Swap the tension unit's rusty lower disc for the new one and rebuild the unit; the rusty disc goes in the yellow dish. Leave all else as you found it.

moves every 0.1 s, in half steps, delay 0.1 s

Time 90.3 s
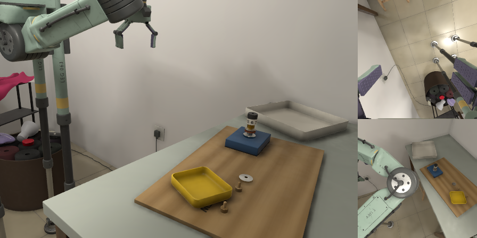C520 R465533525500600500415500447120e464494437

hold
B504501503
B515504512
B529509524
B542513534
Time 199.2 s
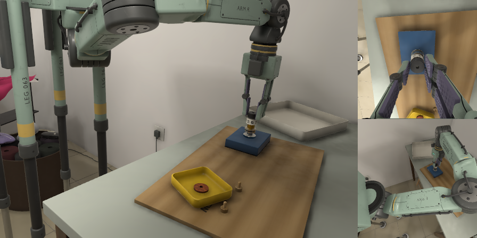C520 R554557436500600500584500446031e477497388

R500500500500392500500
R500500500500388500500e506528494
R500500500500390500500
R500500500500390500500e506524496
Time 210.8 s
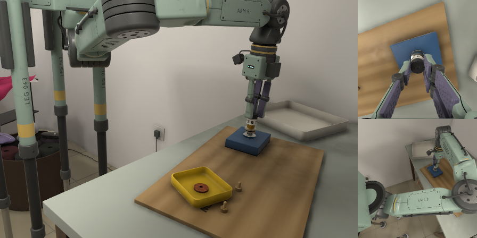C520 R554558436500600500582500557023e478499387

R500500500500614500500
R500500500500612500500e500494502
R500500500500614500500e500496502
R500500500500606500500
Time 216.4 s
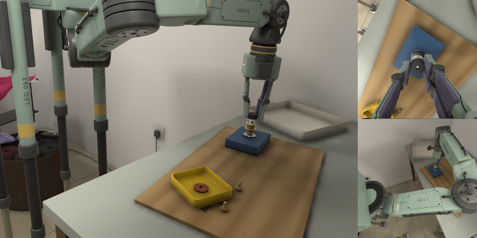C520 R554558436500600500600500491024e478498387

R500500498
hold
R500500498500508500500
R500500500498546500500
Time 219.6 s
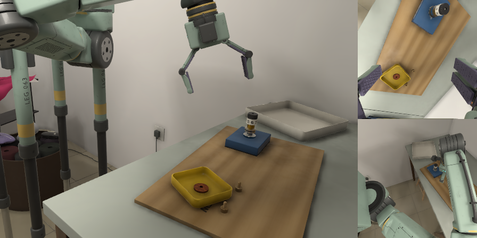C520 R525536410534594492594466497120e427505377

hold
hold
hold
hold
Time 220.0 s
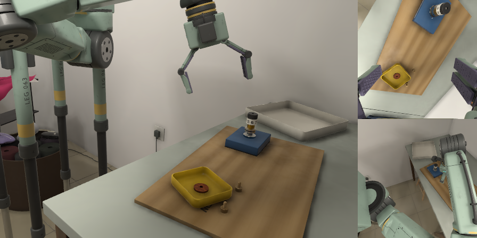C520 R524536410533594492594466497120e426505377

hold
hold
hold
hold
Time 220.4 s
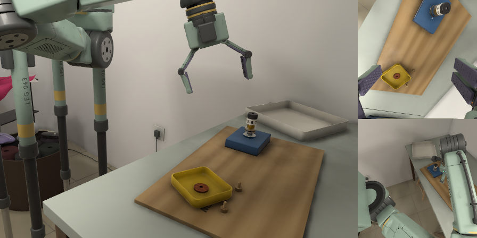C520 R524536410533594492594466497120e426505377

done
